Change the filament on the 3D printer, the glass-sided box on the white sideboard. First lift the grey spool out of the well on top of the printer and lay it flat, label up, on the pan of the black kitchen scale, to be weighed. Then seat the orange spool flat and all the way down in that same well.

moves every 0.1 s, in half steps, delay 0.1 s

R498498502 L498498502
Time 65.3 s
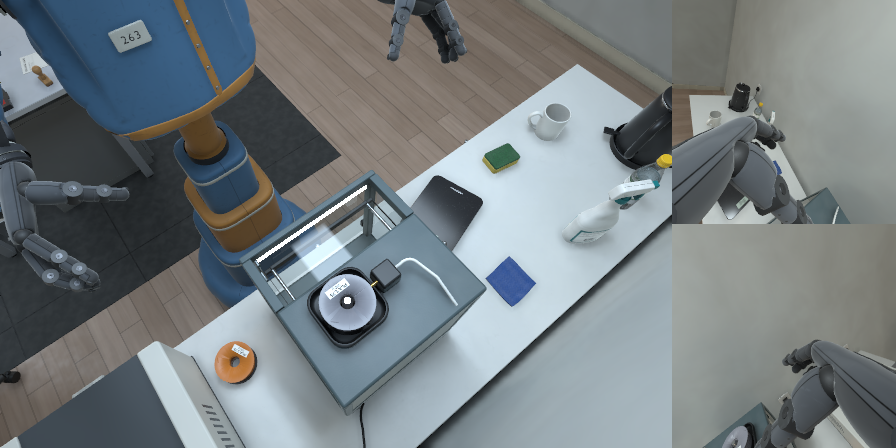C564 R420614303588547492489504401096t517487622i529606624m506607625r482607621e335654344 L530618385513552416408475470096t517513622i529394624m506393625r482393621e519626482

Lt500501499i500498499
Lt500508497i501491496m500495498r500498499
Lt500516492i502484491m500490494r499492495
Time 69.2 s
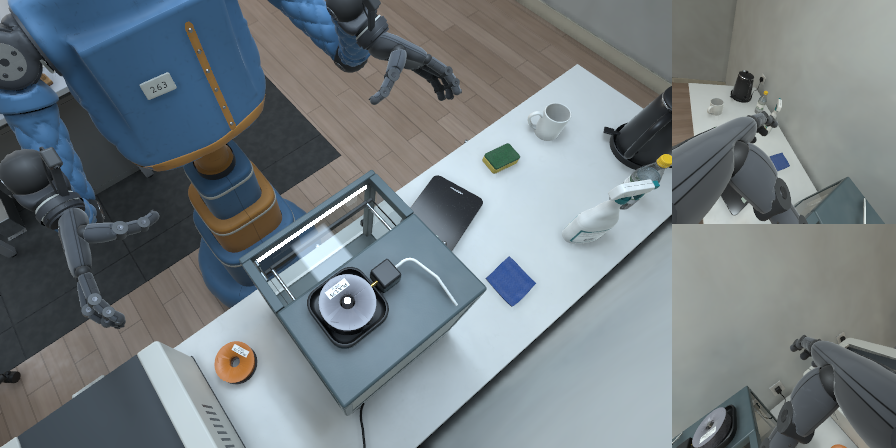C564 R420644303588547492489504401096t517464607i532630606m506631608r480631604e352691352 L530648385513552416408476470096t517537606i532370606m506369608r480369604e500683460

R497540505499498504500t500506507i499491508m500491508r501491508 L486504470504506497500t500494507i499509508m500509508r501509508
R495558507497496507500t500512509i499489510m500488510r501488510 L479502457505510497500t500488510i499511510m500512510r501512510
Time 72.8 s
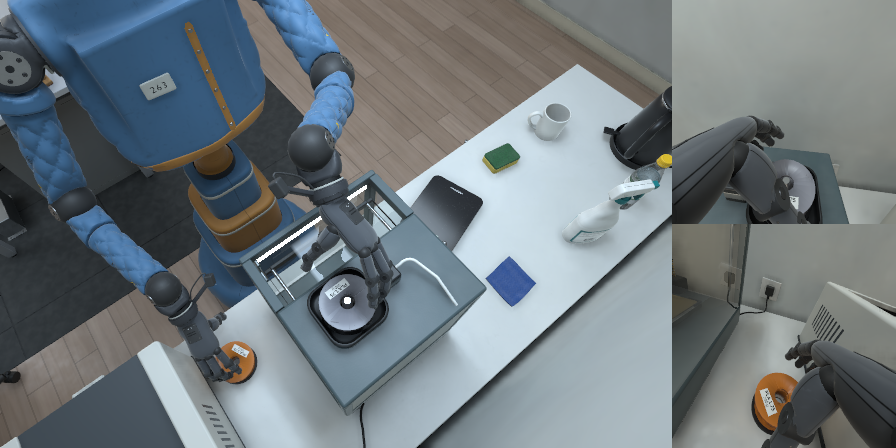C564 R425755292529596506530497405096t517477617i530616618m506617619r481616616e343697362 L495662300477578442412509546096t517518619i530389620m506388622r482388618e489657413

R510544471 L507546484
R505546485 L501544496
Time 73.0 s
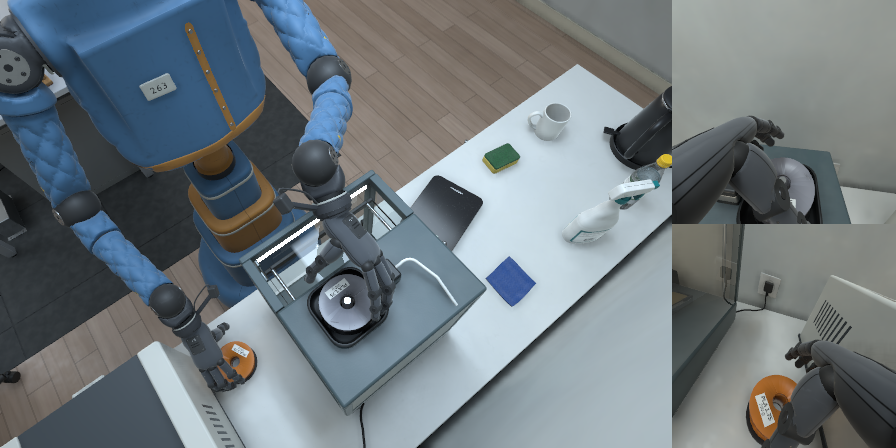C564 R426761288529596506530497405096t517477617i530616618m506617619r481616616e347696359 L496669297477578442412509546096t517518619i530389620m506388622r482388618e487658412

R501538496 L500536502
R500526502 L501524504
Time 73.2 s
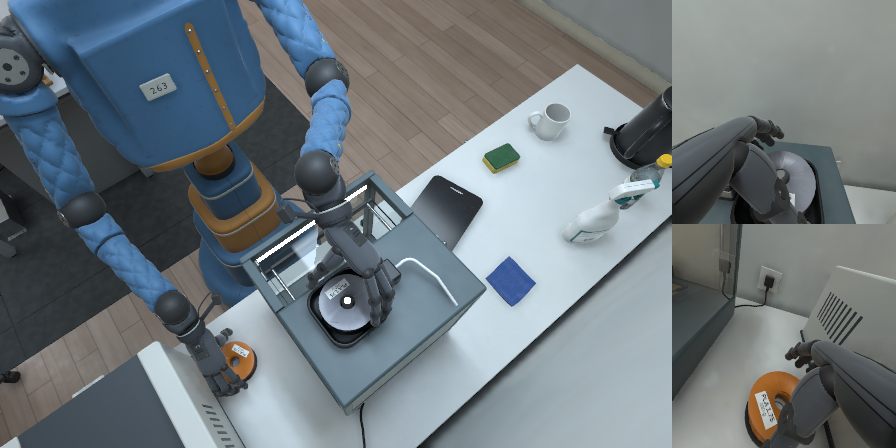C564 R426765287529596506530497405096t517477617i530616618m506617619r481616616e350696358 L496673297477578442412509546096t517518619i530389620m506388622r482388618e487660413

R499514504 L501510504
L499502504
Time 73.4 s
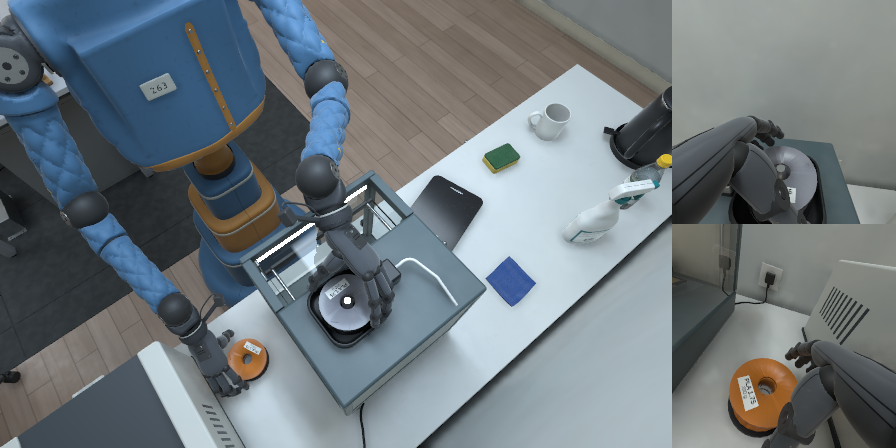C564 R426767287529596506530497405096t517477617i530616618m506617619r481616616e351696359 L496674297477578442412509546096t517518619i530389620m506388622r482388618e486661413

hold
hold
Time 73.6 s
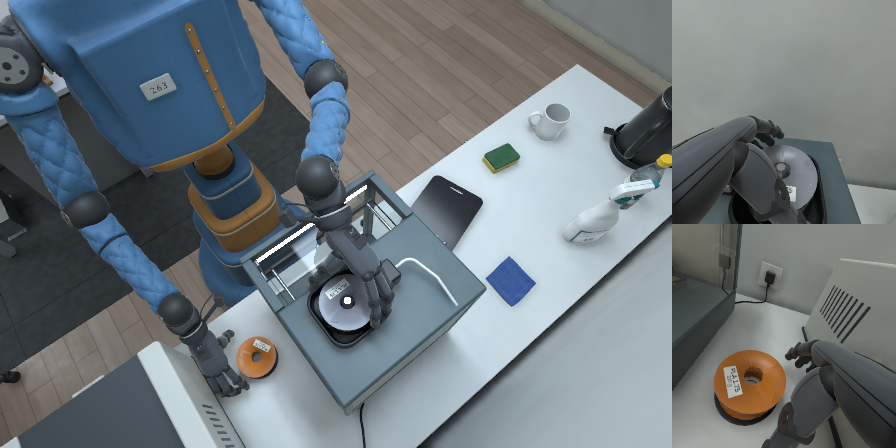C564 R426767287529596506530497405096t517477617i530616618m506617619r481616616e351696359 L496674297477578442412509546096t517518619i530389620m506388622r482388618e486661413

R500484502
R500470502
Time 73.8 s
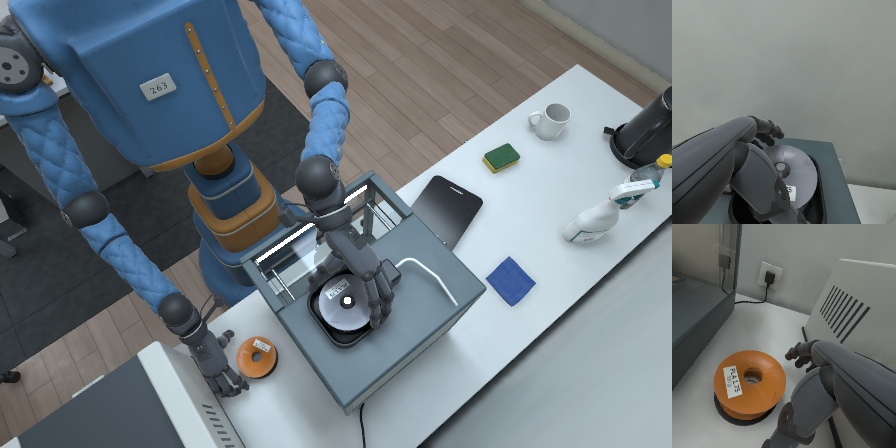C564 R426766287529596506530497405096t517477617i530616618m506617619r481616616e351696359 L496674297477578442412509546096t517518619i530389620m506388622r482388618e486661413

R500458502
R503456504
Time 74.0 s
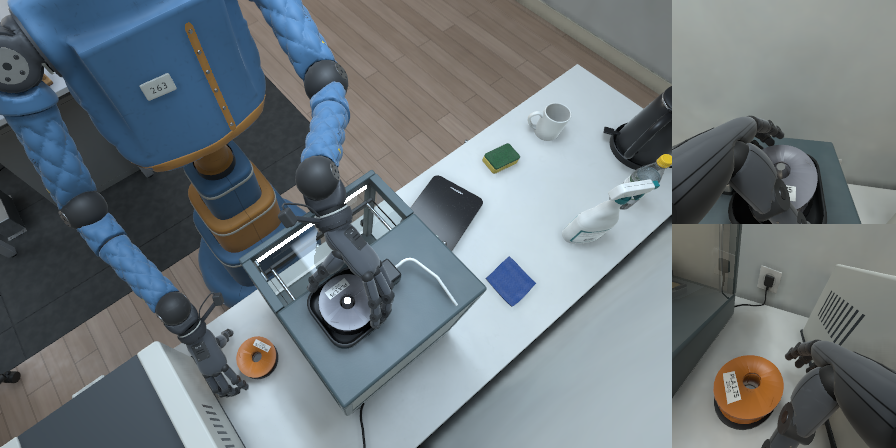C564 R426760287529596506530497405096t517477617i530616618m506617619r481616616e349696359 L496674297477578442412509546096t517518619i530389620m506388622r482388618e486661413

R515462505500498500500
R528474508500494500500
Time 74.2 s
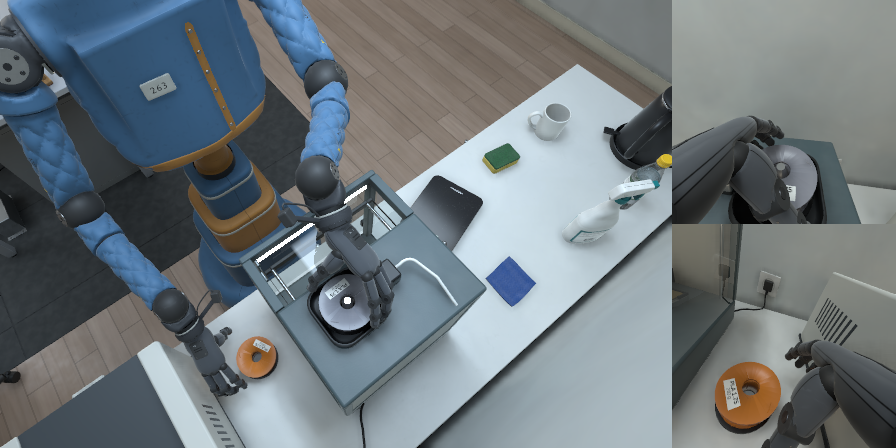C564 R427758287529596506530497405096t517477617i530616618m506617619r481616616e348696359 L495674297477578442412509546096t517518619i530389620m506388622r482388618e486661413

R541484510500490500500
R543496511500490500500
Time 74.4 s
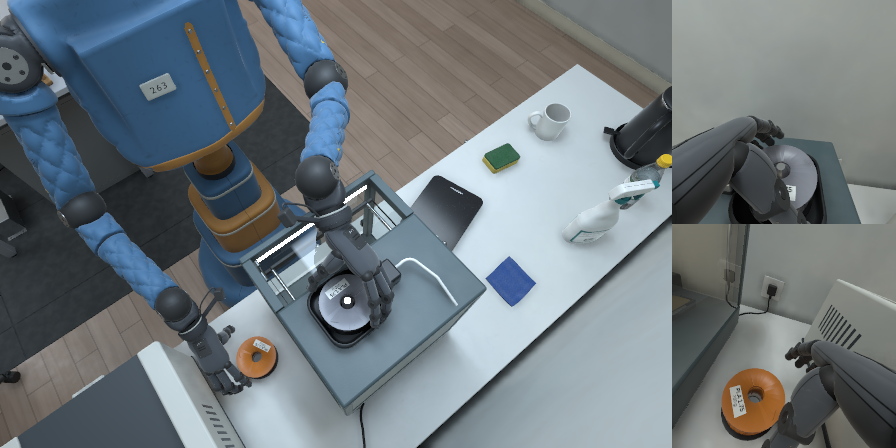C564 R432756288529596507534497406096t517477617i530616618m506617619r481616616e351695358 L496674297477578442412509546096t517518619i530389620m506388622r482388618e486661413

R537510509500492500500
R526522509500494500500
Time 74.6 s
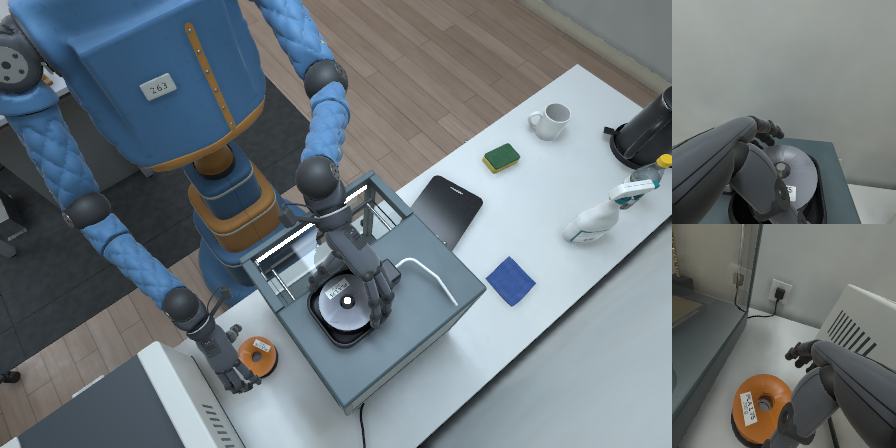C564 R436758289528596508537497407096t517477617i530616618m506617619r481616616e354694357 L496674297477578442412509546096t517518619i530389620m506388622r482388618e486661413

R513530505
R503536504
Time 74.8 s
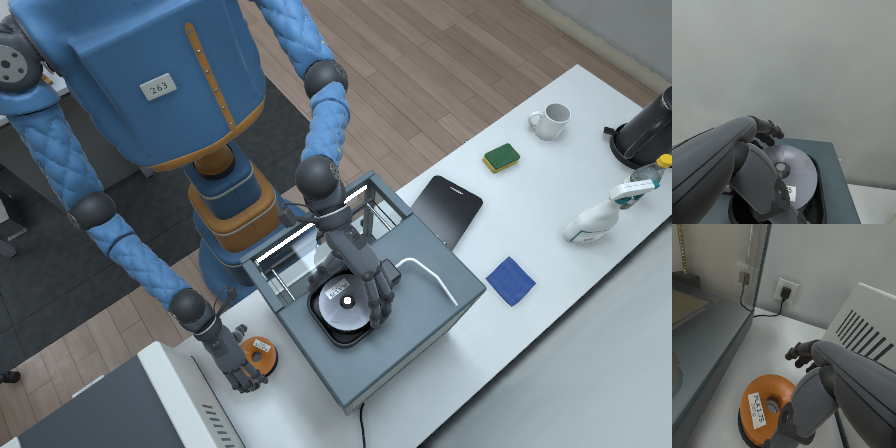C564 R438761290528596508538497408096t517477617i530616618m506617619r481616616e357694357 L496674297477578442412509546096t517518619i530389620m506388622r482388618e486661413

R498532502
R499522504
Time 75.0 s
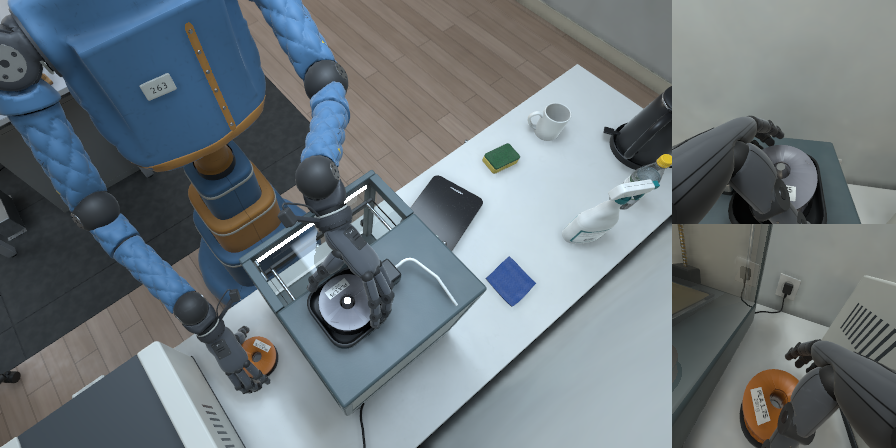C564 R438765290528596509538497408096t517477617i530616618m506617619r481616616e359693356 L496674297477578442412509546096t517518619i530389620m506388622r482388618e486661413

R498510502
hold
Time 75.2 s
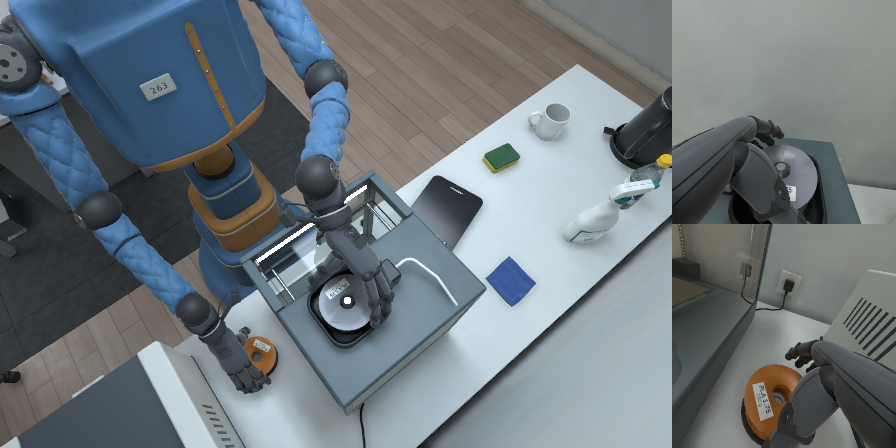C564 R438767290528596508538497408096t517477617i530616618m506617619r481616616e360693356 L496674297477578442412509546096t517518619i530389620m506388622r482388618e486661413

hold
hold
R500480502
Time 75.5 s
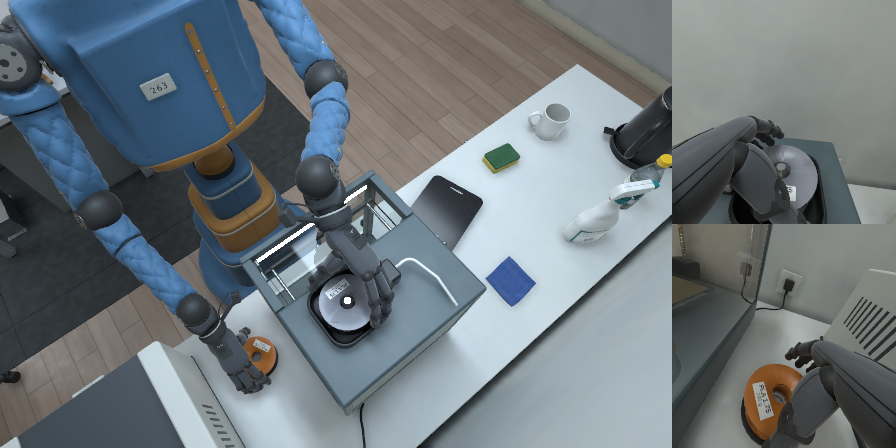C564 R438767289528596508538497408096t517477617i530616618m506617619r481616616e360693356 L496674297477578442412509546096t517518619i530389620m506388622r482388618e486661413

R500464502
R498454502e478500494
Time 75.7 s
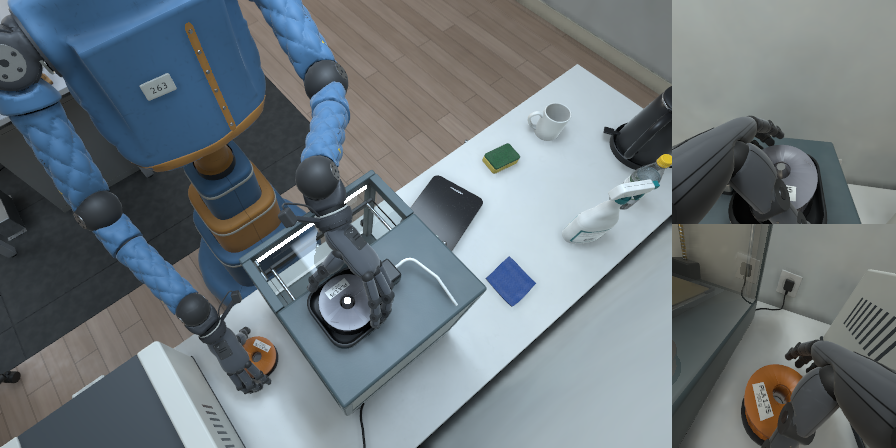C564 R438764289528596508538497408096t517477617i530616618m506617619r481616616e359694357 L496674297477578442412509546096t517518619i530389620m506388622r482388618e486661413

R499454504500498500500
R507472505500490500500
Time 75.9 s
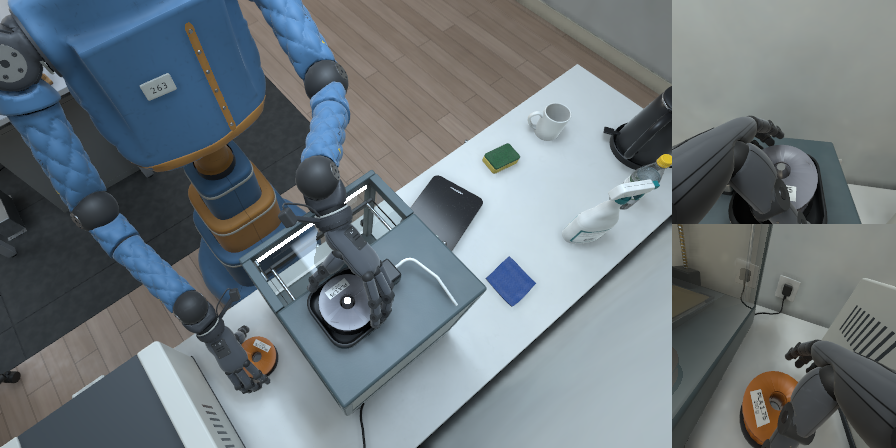C564 R438760289528596508538496408096t517477617i530616618m506617619r481616616e356694356 L496674297477578442412509546096t517518619i530389620m506388622r482388618e486661413

R511498506500484500500
R509522504500488500500 L500498502
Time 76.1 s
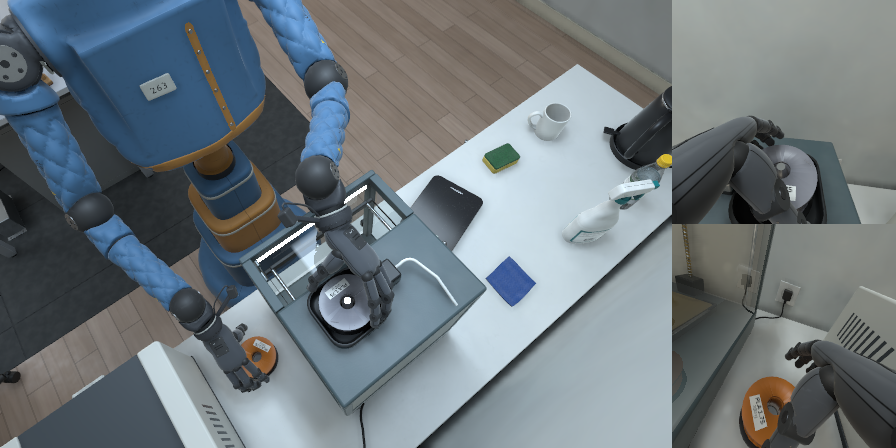C564 R439758290528596510544496410096t517477617i530616618m506617619r481616616e356693354 L496674297477578442412509546096t517518619i530389620m506388622r482388618e486661413

R501538504
R501536504
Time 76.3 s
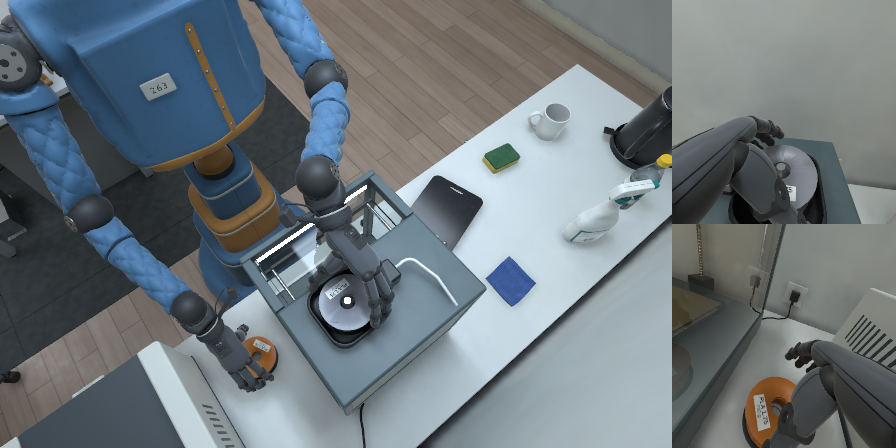C564 R440762290527596511546497411096t517477617i530616618m506617619r481616616e358692354 L496674297477578442412509546096t517518619i530389620m506388622r482388618e486661413

R498528502
R498514500
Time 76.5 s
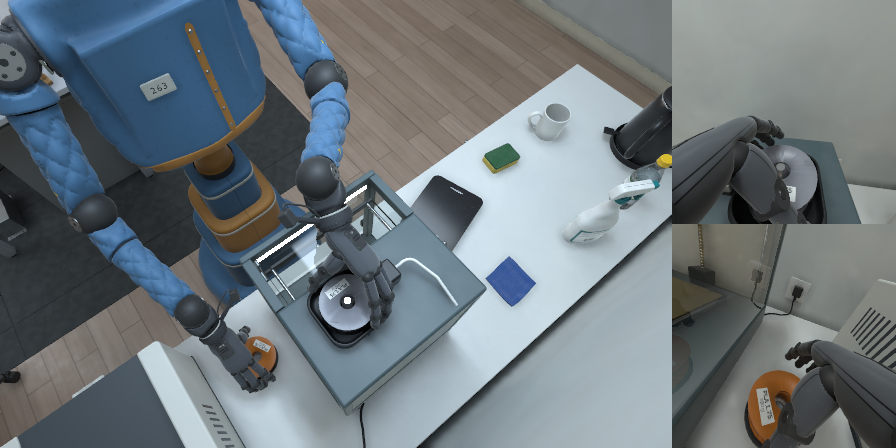C564 R440766290527596511546497411096t517477617i530616618m506617619r481616616e360691353 L496674297477578442412509546096t517518619i530389620m506388622r482388618e486661413

hold
hold
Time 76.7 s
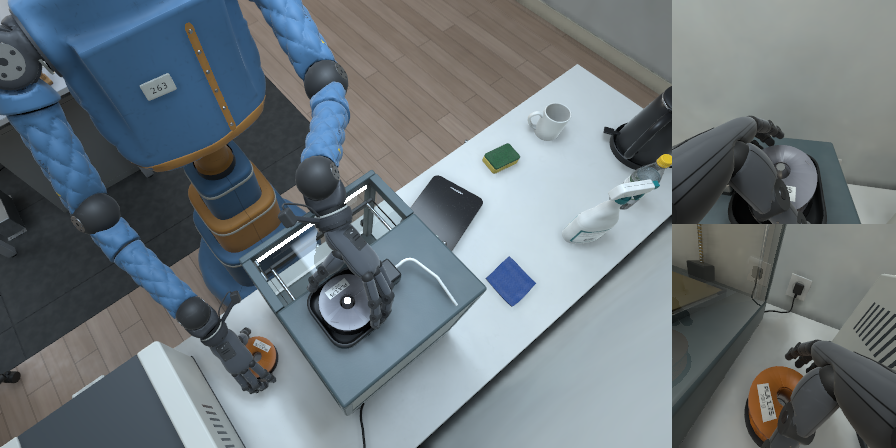C564 R440767290528596511546497411096t517477617i530616618m506617619r481616616e361691353 L496674297477578442412509546096t517518619i530389620m506388622r482388618e486661413

R499496504
Rt500503501i500497502m500497502r500497502 Lt500498502i500501501m500503502r500503502
Rt500508504i499491505m500492505r501491505 Lt500493504i499506504m500509503r501509503
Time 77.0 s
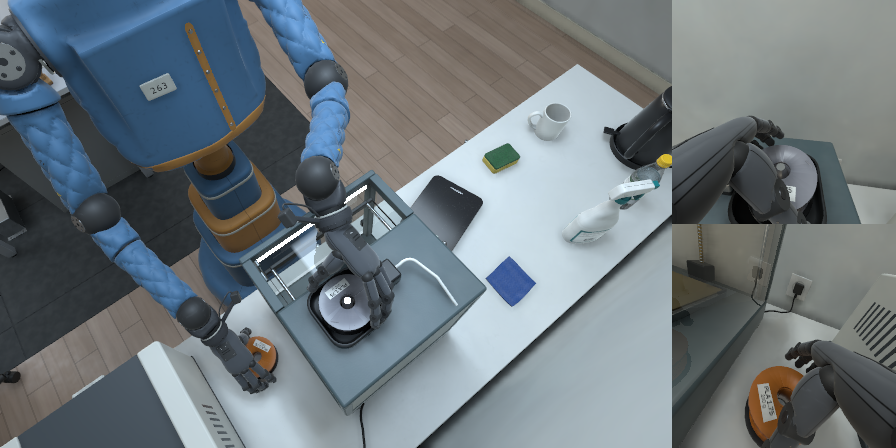C564 R440767290528596510546497411096t517477617i530616618m506617619r481616616e361691353 L496674297477578442412509546096t517518619i530389620m506388622r482388619e486661413

Rt500511505i499488506m500488505r501488505 Lt500489504i499510504m500512502r501512502
Rt500511505i499488505m500488504r501488504 Lt500487503i499512503m500512501r501512501
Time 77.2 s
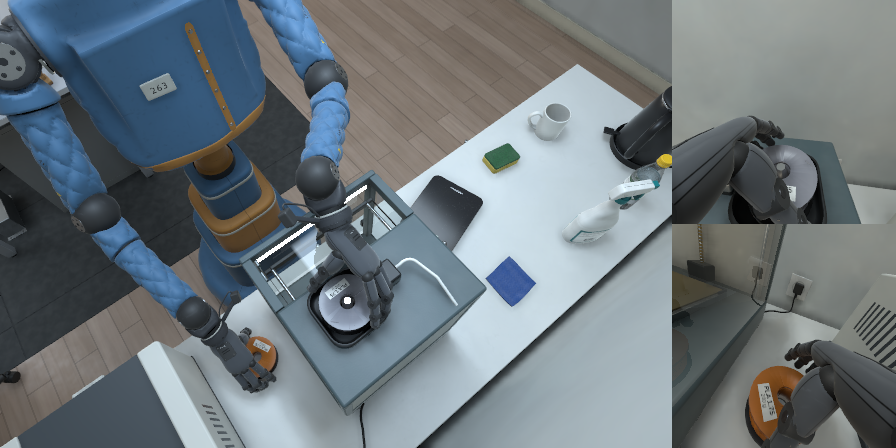C564 R440767290528596510546497411096t517482619i530611621m506612622r482611619e361691353 L496674297477578442412509546096t517515621i529392622m506393624r482394621e486661413

Rt500504503i499489503m500488502r501489501 Lt500490501i499509501m500501500r500505500
Rt500503501i499492501m500494500r501494500 Lt500506498i499506500r500505500
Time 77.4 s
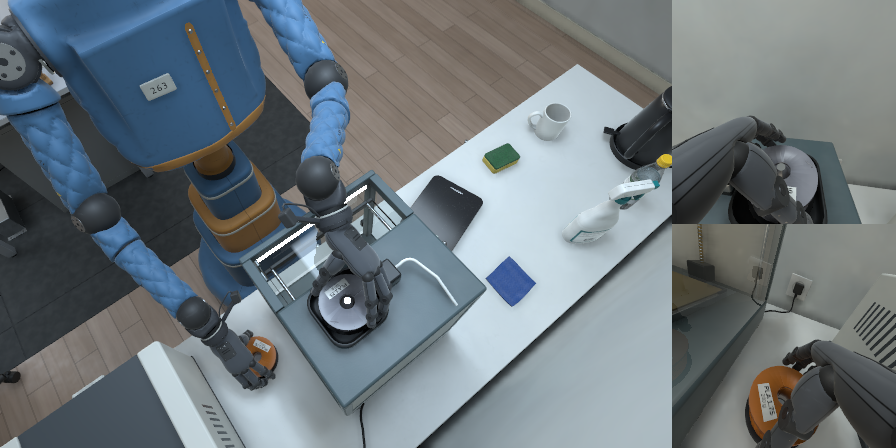C564 R440767290528596511546497411096t517488622i529602624m506603625r482602621e361691353 L496674297477578442412509546092t517508623i528402625m506397624r483401621e486661413

Rt500495498i500497500m500501500r500495500 Lt500502500i500502501m500503501r500501500
Rt500508502i500497501m500499500r500497500 Lt501493502i500506502m500508501r500503501
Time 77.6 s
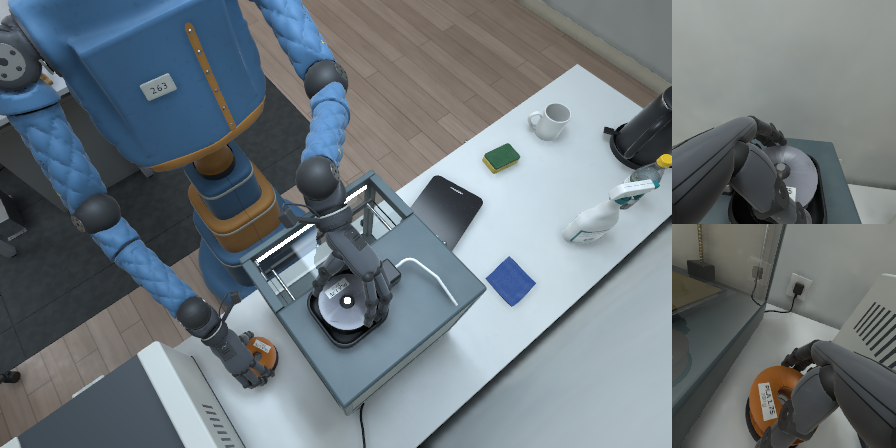C564 R440767290527596511546497411096t517487622i528599625m506601624r483599621e361691353 L496674297477578442412509546094t517510622i528404624m506396624r483401621e486661413

Rt500518504i500493502m500497501 L499496504502500500500t501479504i499511502m500510501r500504501
Rt500524505i499487503m500493501 Lt500478503i499512501
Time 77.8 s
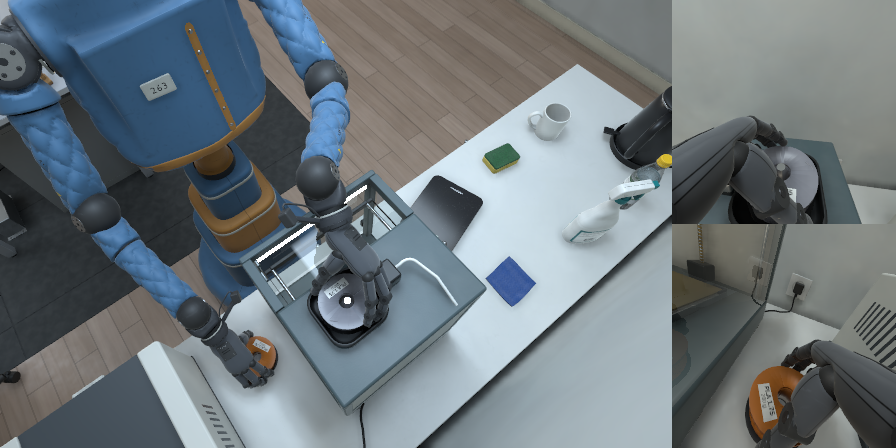C564 R440767290527596511546497411096t517488622i528599625m506602625r483597621e361691353 L496674297477578442412509546092t517510623i528405626m506398625r483402621e486661413

R498494502i499486502 Lt500475504i499514500m500514500
R498488502t501525504i498480501m500486500r500496501 L500490502m500516500
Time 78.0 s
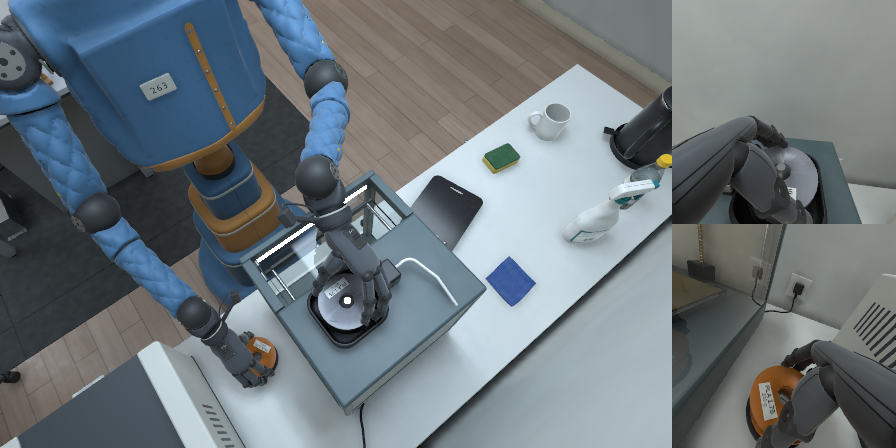C564 R440767290528596511546497411093t517491623i528599625m506602625r483597621e361691353 L496674297478579443412509546087t517507623i528410626m506397625r483402621e486661413

R500478502r500495501 L500478502i500508500r500505501
R502462502 L498464502m500515500e507478493
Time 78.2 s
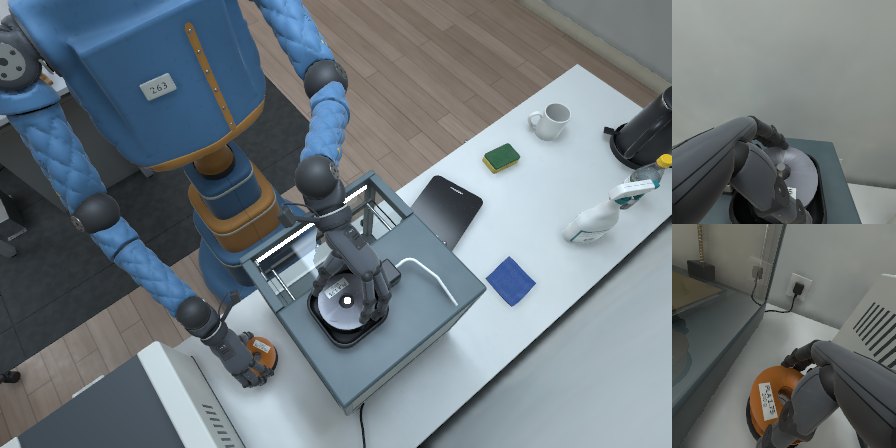C564 R439766290527596511545497411093t516489622i528597625m506600625r483596621e360692354 L496673297478579443412508546088t517508623i527411626m506398625r483402621e486660412

R500454502t502527505i499484501m500490500r500498500 L497452505
R498448502 L499446506
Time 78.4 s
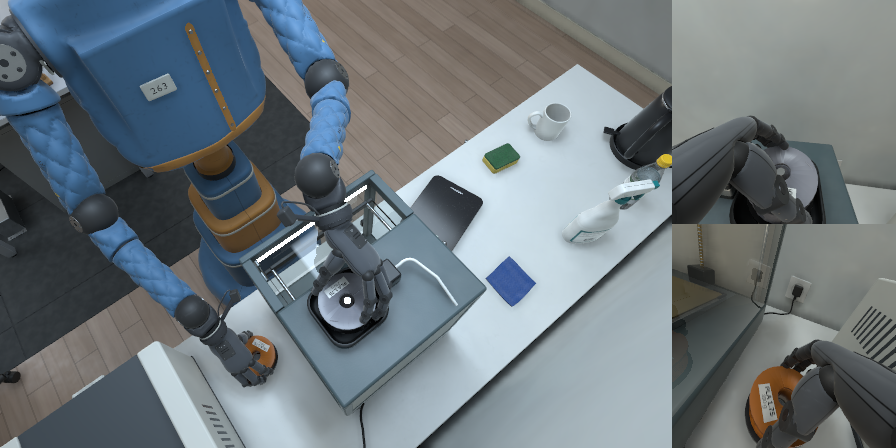C564 R440762290527596510545497411093t516488622i528596625m506599625r483594622e357692354 L496669297478579443412508546088t517508623i527411626m506398625r483401621e488657412

R499446504 L499444504
R500450502 L498452502
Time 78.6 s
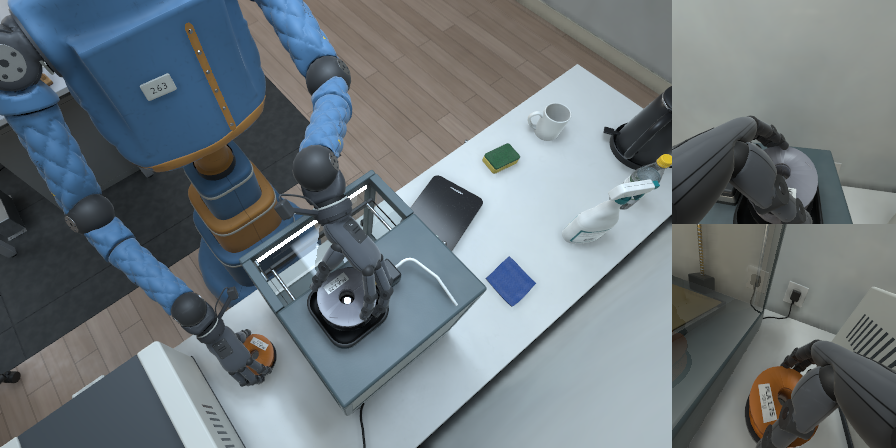C564 R440757290528596510545497411093t516488622i528596625m506600625r483594621e355692354 L496664297478579443412508546088t517508623i527411626m506398625r483401621e488655411

R498462502 L501460504
R498476502500498500500 L501476504
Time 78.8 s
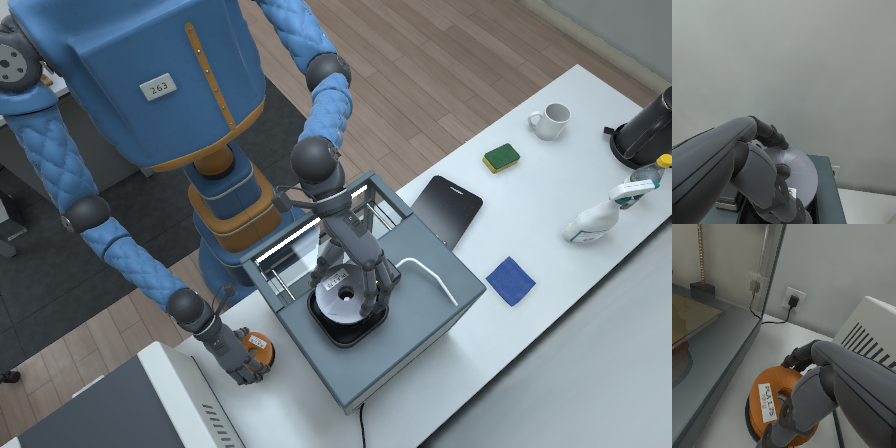C564 R440752290528596510545497411093t516488622i528596625m506600625r483595621e354692354 L496659297478579443412508546088t517508623i527411626m506398625r483401621e488653410

hold
hold
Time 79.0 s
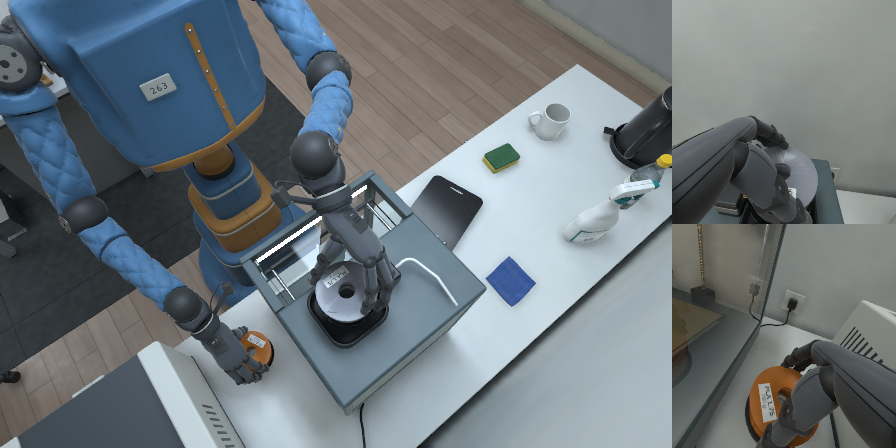C564 R439751290527596511546497411093t516488622i528596625m506600625r483595621e353692353 L496658297478579443412508546088t517508623i527411626m506398625r483401621e488652410

hold
R500482498 L512490518
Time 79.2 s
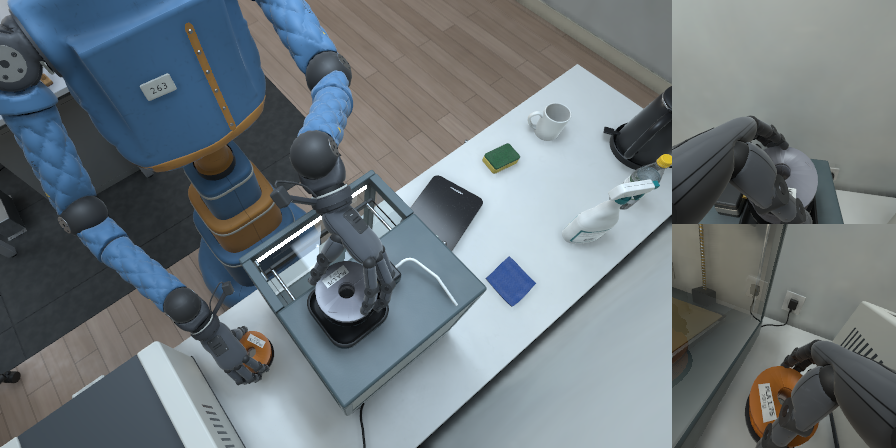C564 R439751290527596511546497411093t516488622i528596625m506600625r483595621e353692353 L496658297477579443412508546088t517508623i527411626m506398625r483401621e488652410

R499468494 L525484534498498500500
R498454488 L541480549498496500500
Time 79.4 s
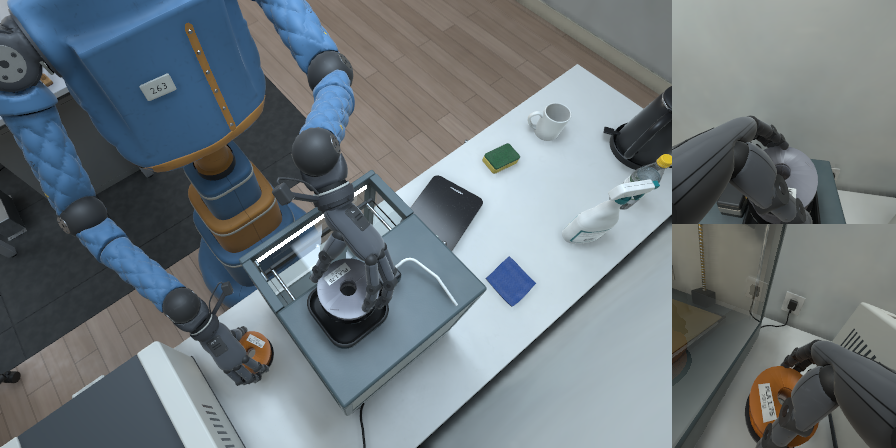C564 R439748289528596511546497411093t516488622i528596625m506600625r483595621e353692352 L498656300478579442411509546088t517508623i527411626m506398625r483401621e490653412

R499446486t503527505i499484501 L551480559500494500500e540506537
R500434482 L561482569500492500500e546508546
